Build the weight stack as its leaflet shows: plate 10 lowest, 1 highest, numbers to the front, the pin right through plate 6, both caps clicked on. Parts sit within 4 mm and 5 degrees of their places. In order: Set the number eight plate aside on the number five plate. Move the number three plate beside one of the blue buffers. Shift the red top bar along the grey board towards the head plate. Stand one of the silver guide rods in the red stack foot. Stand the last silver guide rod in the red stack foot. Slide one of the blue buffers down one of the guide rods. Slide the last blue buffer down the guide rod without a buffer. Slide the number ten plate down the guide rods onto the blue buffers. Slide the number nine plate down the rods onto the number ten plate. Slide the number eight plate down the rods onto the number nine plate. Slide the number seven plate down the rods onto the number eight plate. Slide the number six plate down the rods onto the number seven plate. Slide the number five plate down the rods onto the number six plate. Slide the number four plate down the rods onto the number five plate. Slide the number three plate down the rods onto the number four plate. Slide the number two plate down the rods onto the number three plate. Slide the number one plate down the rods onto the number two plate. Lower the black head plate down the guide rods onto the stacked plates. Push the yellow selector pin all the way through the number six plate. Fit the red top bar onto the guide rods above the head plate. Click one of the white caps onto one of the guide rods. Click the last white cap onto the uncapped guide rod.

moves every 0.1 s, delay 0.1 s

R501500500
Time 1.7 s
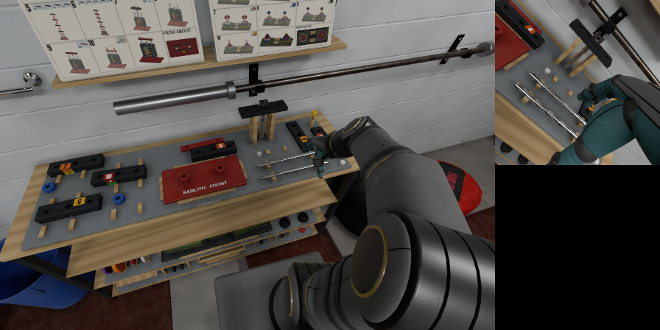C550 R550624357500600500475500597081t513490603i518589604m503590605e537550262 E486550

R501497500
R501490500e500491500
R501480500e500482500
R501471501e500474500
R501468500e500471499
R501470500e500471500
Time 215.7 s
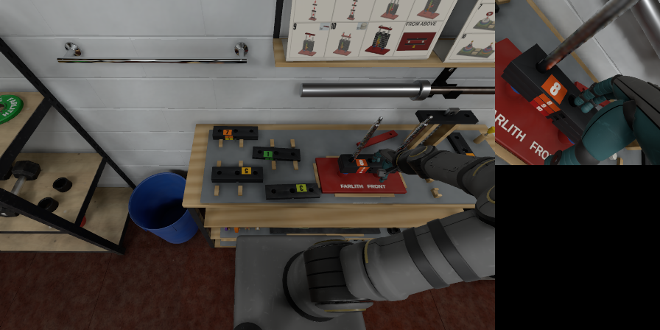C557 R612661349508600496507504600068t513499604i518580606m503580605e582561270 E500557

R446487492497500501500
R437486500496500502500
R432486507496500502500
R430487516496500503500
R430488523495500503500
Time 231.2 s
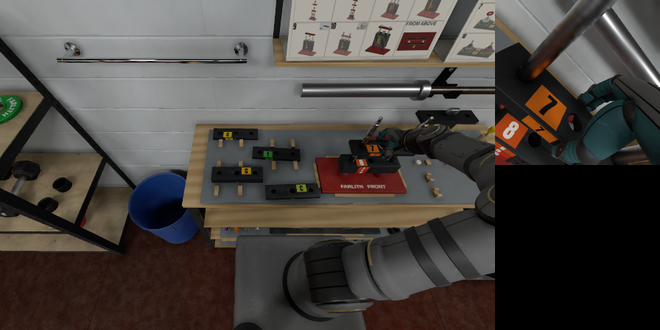C557 R613653363503600507507493599046t513512604i518569605m503572605e585564272 E500557

R498529499
R499521499
R498515499
R498511499
R498506499
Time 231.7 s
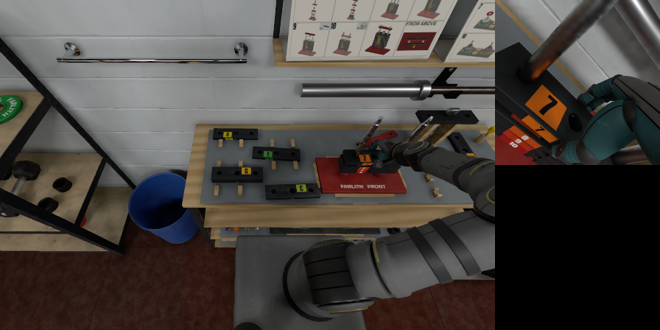C557 R613665363503600508506492599046t513512604i518569605m503572605e592572274 E500557

hold
hold
hold
R499502499t502530492i500480497m500485497
Rt501511499i500493500m500495500
Rt500499500i500501500m500501500
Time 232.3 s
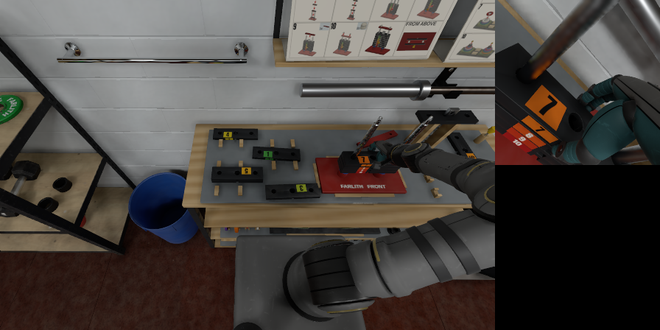C557 R613667363503600507506493600046t513512604i518569606m503572605e593573275 E500557

Rm500501500
Rt500498500i500500499m500501500
Rt500498500i500501500m500502500
Rt500495500i500504500m500505500
Rt501487500i500510500m500511499
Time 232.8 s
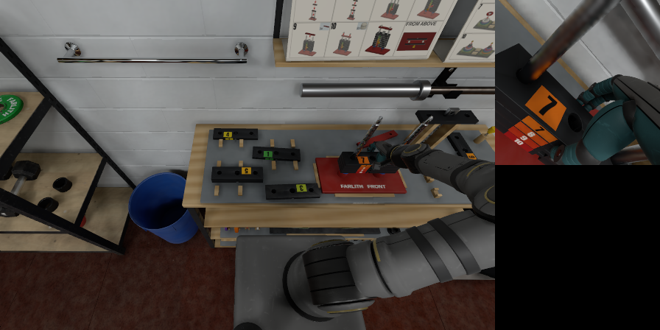C557 R613667363503600507506492600054t512508604i518573605m503576606e593573275 E500557

R499499500t501486500i500510500m500508500
Rt500493500i500504500m500503500
Rt499500500i500498500m500498500
Rt500503501m500496500
hold
Rt500501500
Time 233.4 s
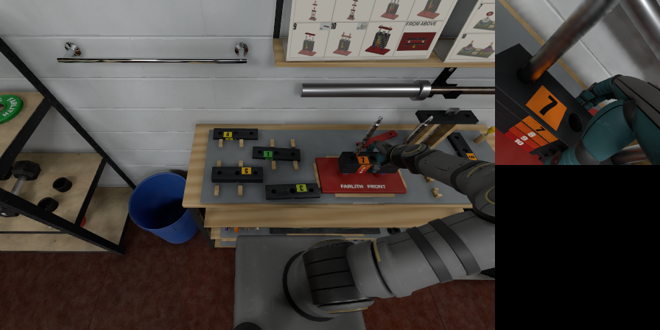C557 R613667363503600508506492599070t512498604i518580606m503582606e593573275 E500557

hold
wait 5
R500500501
hold
hold
hold
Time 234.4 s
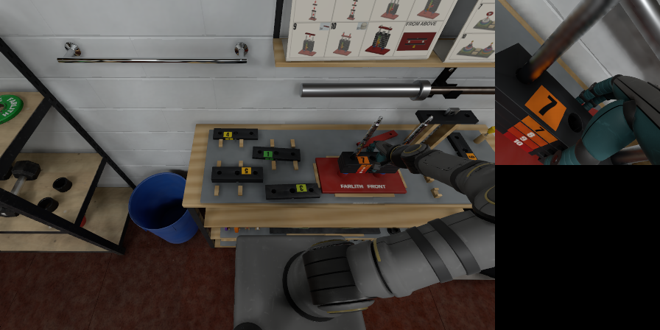C557 R613667363503600508506492599068t513499604i518579606m503580606e593573275 E500557

hold
R499491498
R499483496
R499478490
R499479483
R499483472
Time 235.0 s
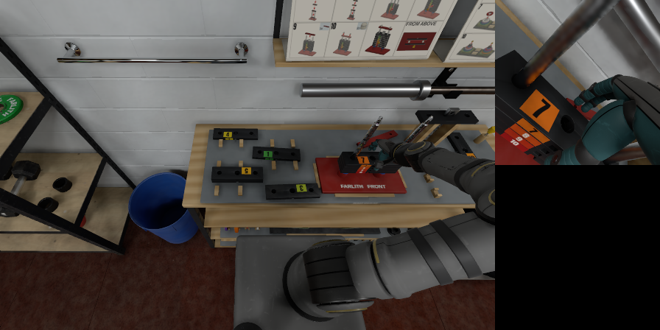C557 R613663362503600508506492599068t513499604i518579606m503580606e592571274 E500557

R499487464
R498491461500498500500
R495494463499495500500
R490498469499490500500
R484501474498486500500
